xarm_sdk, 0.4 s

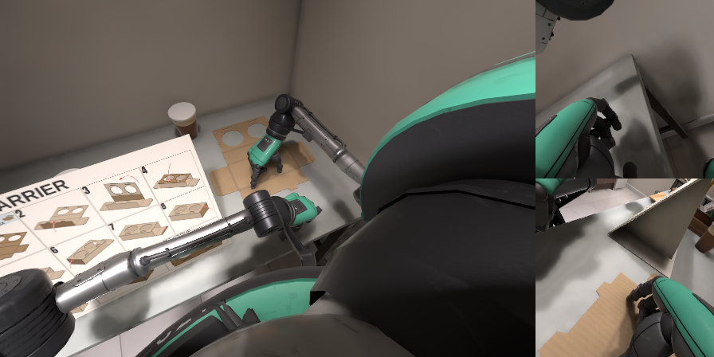R 386 -282 15, -18 -1 -98, 0 100 -1, 60, tips 12 -4 124, 14 98 126, 6 44 68, -10 41 60, -22 40 54. L 199 -245 44, 0 0 -100, -2 100 0, 29, tips 16 -16 107, 16 -77 107, 6 -43 74, -10 -40 66, -21 -39 59. Base. Head -36 54. Camera 79 -43 593, 44 -35 -83, -59 -81 3
right.set_servo_cartesian([385.5, -281.6, 14.9, -179.6, -10.5, 179.8])
right.set_gripper_position(527)
right.move_thumb(12.2, -4.0, 124.2)
right.move_index(13.6, 97.6, 125.6)
right.move_middle(6.0, 43.7, 67.7)
right.move_ring(-10.0, 41.1, 60.4)
right.move_little(-21.7, 40.3, 54.4)
left.set_servo_cartesian([198.5, -245.4, 43.8, 180.0, -0.1, -178.7])
left.set_gripper_position(256)
left.move_thumb(15.9, -16.3, 106.9)
left.move_index(16.4, -76.9, 107.2)
left.move_middle(6.0, -43.5, 74.2)
left.move_ring(-9.6, -40.0, 66.0)
left.move_little(-21.5, -38.9, 59.5)
base.move(0.0, 0.0, 0.0)
head.move(-36.0, 54.0)

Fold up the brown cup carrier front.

right.set_servo_cartesian([356.9, -276.7, 9.2, -179.9, -11.2, 182.4])
right.set_gripper_position(521)
right.move_thumb(14.7, -3.6, 125.3)
right.move_index(14.9, 96.6, 125.9)
right.move_middle(6.0, 43.6, 71.6)
right.move_ring(-10.0, 40.2, 63.6)
right.move_little(-20.7, 39.3, 56.4)
left.set_servo_cartesian([198.7, -245.7, 43.7, 179.9, -0.1, -178.7])
left.move_thumb(16.5, -16.1, 106.8)
left.move_index(16.4, -77.0, 107.2)
left.move_middle(6.0, -43.5, 74.7)
left.move_ring(-9.7, -40.0, 66.1)
left.move_little(-21.3, -38.9, 59.5)
